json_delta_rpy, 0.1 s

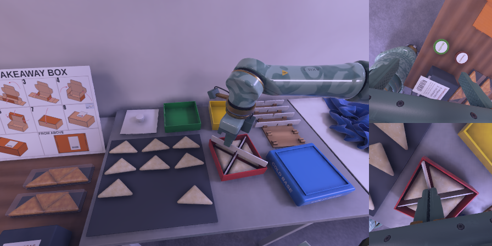R 432 -264 71, -1 2 -100, 57 -82 -2, 2. L 285 429 155, -1 0 -100, 100 0 -1, 110. Base. Head -21 46. Camera 187 -28 470, 66 -25 -71, -35 -94 0

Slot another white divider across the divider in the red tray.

{"right": {"position": {"x": -0.4, "y": -0.2, "z": -4.7}, "grip": 0.00}}
